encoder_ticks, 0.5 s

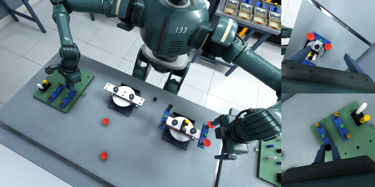R joints 69 77 -79 123 -120 75 65, 430 -352 74, 36 -12 -92, -27 -96 2, 20. L joints 93 70 -76 108 -83 107 -31, 407 346 215, -1 1 -100, 94 33 -1, 110. Torso joints 401. Base. Camera 629 108 757, -44 -15 -89, -43 90 6
2832,2929,1148,3448,685,2899,2784,20,3107,2840,1188,3280,1101,3263,1698,110,401,0,0,2048

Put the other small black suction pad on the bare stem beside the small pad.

2837,2932,1153,3455,695,2906,2783,31,3108,2841,1188,3280,1102,3263,1699,110,401,0,0,2048
